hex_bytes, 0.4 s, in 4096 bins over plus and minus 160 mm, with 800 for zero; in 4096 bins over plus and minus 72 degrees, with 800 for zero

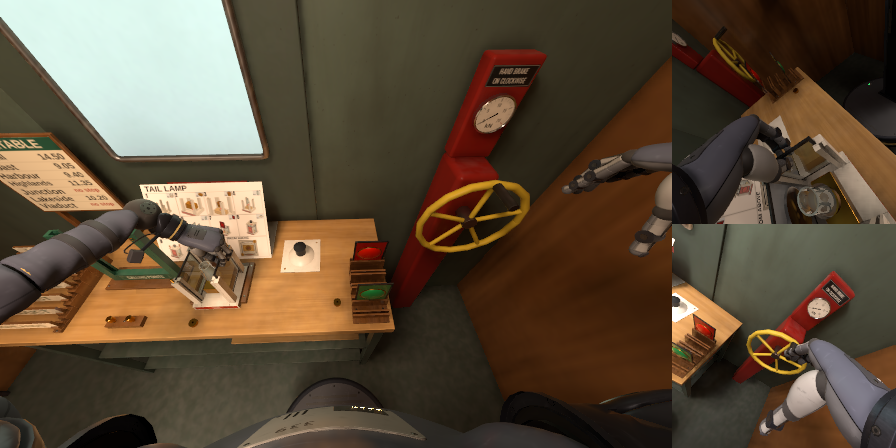R 387 237 221, 0 100 0, -5 0 100, 96, tips 15 -12 123, 21 106 124, 4 106 125, -13 107 122, -28 104 102. L -347 581 349, 3 100 0, -100 3 -3, 0, tips 15 -41 124, 23 -55 125, 6 -55 125, -11 -42 56, -22 -42 51. Base. Camera 770, 0 76 65, 100 0 0

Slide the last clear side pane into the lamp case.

8008008008008008000008008008008008008008008008008008008008008008007FE8089137F6804801FFF800800800800800800800800800800800800800800800800800800
